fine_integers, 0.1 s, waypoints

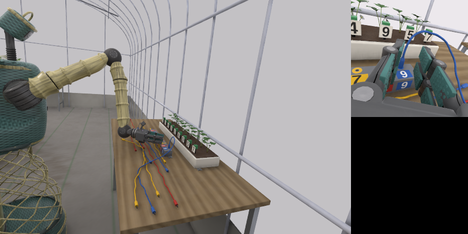R 675 -629 99, 64 -77 -8, -77 -64 -3, 28. Base. Camera -38 -1442 498, 70 68 -23, 71 -69 10
67480,-62862,9935,17764,-8691,16570,2800,0,0,0

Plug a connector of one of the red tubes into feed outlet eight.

66375,-60892,12103,17588,-11152,14482,3247,-67,0,3
